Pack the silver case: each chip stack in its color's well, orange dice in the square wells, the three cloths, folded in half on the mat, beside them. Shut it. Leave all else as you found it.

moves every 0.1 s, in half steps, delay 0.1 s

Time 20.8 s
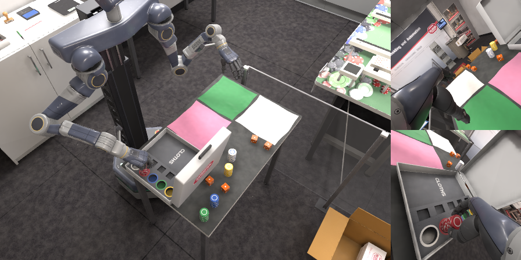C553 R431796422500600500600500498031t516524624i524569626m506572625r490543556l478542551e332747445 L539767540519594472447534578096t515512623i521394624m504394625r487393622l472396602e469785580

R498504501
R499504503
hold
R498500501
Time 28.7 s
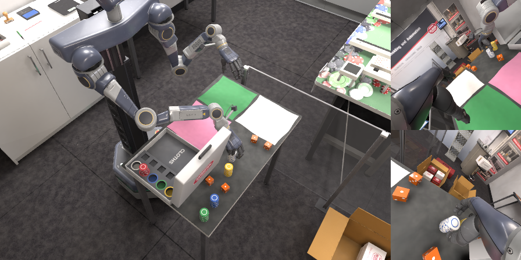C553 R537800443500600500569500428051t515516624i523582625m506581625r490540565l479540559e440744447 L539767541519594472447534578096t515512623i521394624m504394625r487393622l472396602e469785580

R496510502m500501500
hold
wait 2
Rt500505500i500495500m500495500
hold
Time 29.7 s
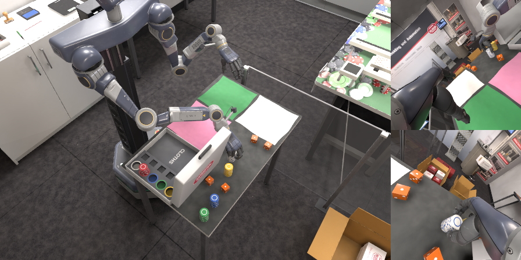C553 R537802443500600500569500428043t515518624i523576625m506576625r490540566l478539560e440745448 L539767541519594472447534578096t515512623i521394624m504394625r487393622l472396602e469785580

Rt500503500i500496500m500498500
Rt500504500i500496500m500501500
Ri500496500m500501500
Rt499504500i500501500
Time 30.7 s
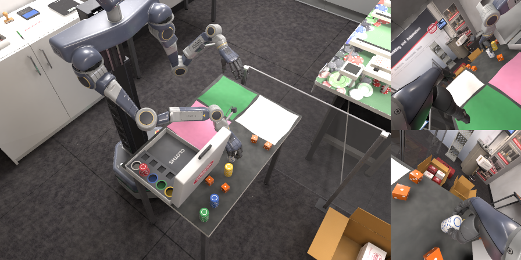C553 R537802443500600500569500428032t515524624i523569625m507572625r490540564l479539557e440745448 L539767541519594472447534578096t515512623i521394624m504394625r487393622l472396602e469785580

Ri499492498r500500497l500500498
Rm500492498r500500497l500500498
hold
R496488502r500501497l500501498
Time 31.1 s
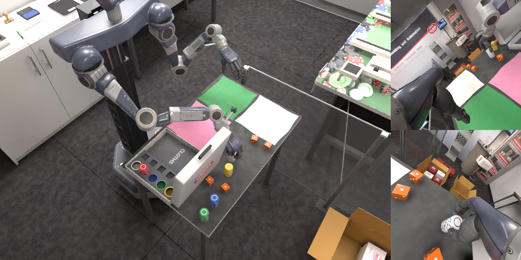C553 R537802443500600500570500428031t515524624i523569625m506572625r490540560l479540554e440745448 L539767541519594472447534578096t515512623i521394624m504394625r487393622l472396602e469785580

R498468501
R498444505t501516496i499492498l500501498
R489422514t502518495i499491498m500491497r499501499l500501498e502472481
R471424526t502520495i499490498m500490497e491480473
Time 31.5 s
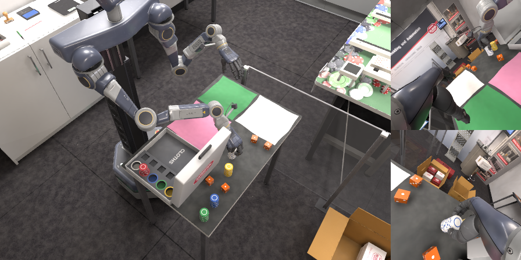C553 R537794444500600500569500428031t515524624i523568625m506572625r490541557l478541552e440743447 L540767541519594472447534578096t515512623i521394624m504394625r487393622l472396602e469785580

R447448541t502521494i499489497r500501499l500501499e476500470
R431472549r500501499e468516474
R424486553e467524479
R422492554e468524482
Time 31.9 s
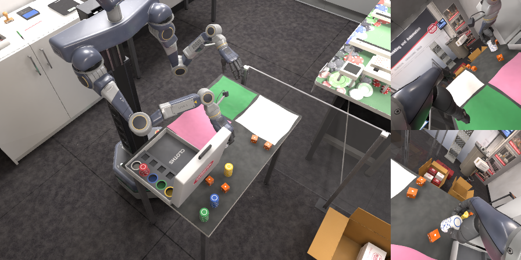C553 R525784453501600499569499428031t515524624i524568625m506572625r490542556l478542551e436742440 L539767541519594472447534578096t515512623i521394624m504394625r487393622l472396602e469785580

R422492554e470522486
R418494547501494502500e465524484
R412494534501488502500e451524476
R409496515501480502500e436524468
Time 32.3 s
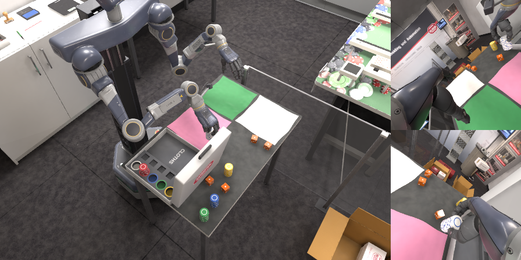C553 R508783463501600499572499430031t516524624i524568625m506572625r490542556l478542551e428748436 L540767541519594472447534578096t515512623i521394624m504394625r487393622l472396602e469785580

R411498497501472502500e419520461
R413498484501468502500e406516461
R417498478501466502500e397512465
R418498477501466502500e393510472
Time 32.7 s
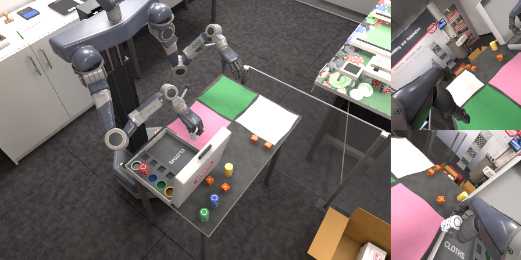C553 R489783462500600500585499447031t516524624i524568625m506572625r490542556l478542551e410753428 L539767541519594472447534578096t515512623i521394624m504394625r487393622l472396602e469785580

R419498479501466502500e390504478
R421496478500466500500e385498487
R421496478500468500500e383492495
R421498478501468502500e381486500
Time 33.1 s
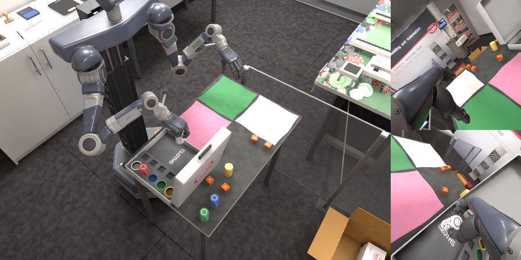C553 R471782456501600499596499471031t516524624i524568625m506572625r490542556l478542551e385754423 L539767541519594472447534578096t515512623i521394624m504394625r487393622l472396602e469785580

R421498478501466502500e383476509
R421496478500466500500e384470519
R421496478500468500500e386464527
R420498476500468500500
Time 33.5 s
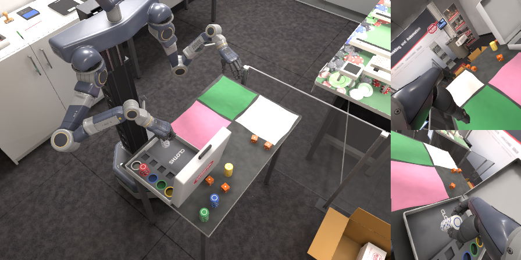C553 R454782451501600500600499496031t515524624i524568625m506572625r490542556l478542551e359749426 L539767540519594472447534578096t515512623i521394624m504394625r487393622l472396602e469785580

R419498474501468502500
R418498468501470502500
R420500458500476500500
R422504450500484500500
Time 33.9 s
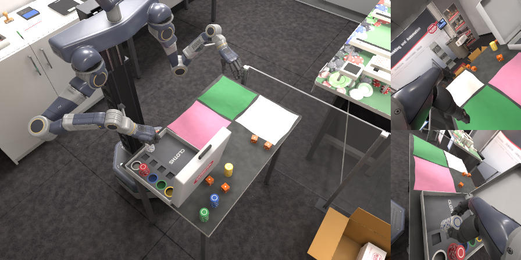C553 R436782444500600500598500519031t516524624i524568625m506572625r490542556l478542551e336740435 L539767540519594472447534578096t515512623i521394624m504394625r487393622l472396602e469785580

R428508443
R441518447
R458534463
R477540481
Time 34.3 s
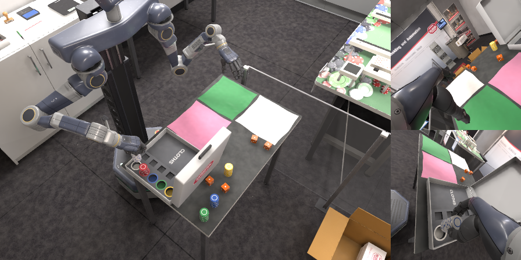C553 R422786432501600500597499524031t515524624i524568625m506572625r490542556l478542551e325739448 L539767540519594472447534578096t515512623i521394624m504394625r487393622l472396602e469785580

R492536493e501508506
R498524501
hold
hold
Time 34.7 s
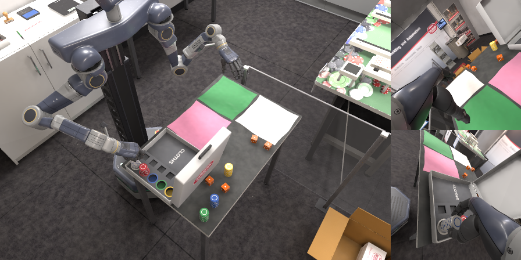C553 R420793431500600500597500524031t516524624i524568625m506572625r490542556l478542551e324742451 L539767540519594472447534578096t515512623i521394624m504394625r487393622l472396602e469785580

hold
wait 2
R502498504
hold
hold
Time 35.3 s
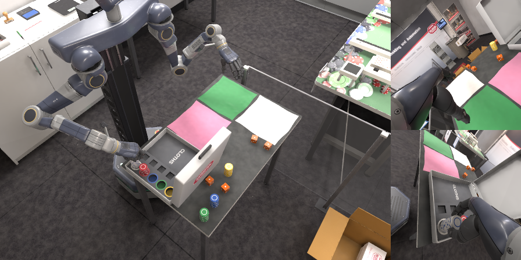C553 R420793431500600500597500524031t516524624i524568625m506572625r490542556l478542551e324742451 L539767540519594472447534578096t515512623i521394624m504394625r487393622l472396602e469785580

hold
R499500503
R499502503497500499500
R499504503
R497504504496500500500
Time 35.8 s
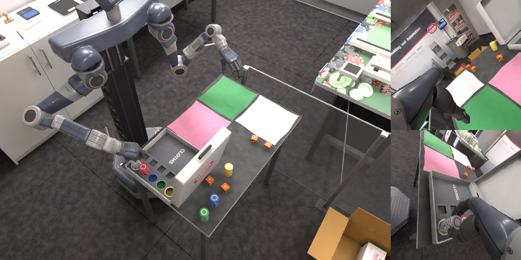C553 R420793431500600499597500524031t516524624i524568625m506572625r490542556l478542551e324742451 L539767540519594472447534578096t515512623i521394624m504394625r487393622l472396602e469785580

R497506504
R499506503
R498506501
R498506501
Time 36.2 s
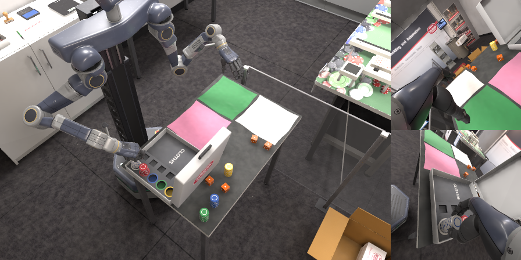C553 R420795431500600497597500524031t516524624i524568625m506572625r490542556l478542551e324743452 L539767540519594472447534578096t515512623i521394624m504394625r487393622l472396602e469785580

R498506501
R499504503
R499502503
hold
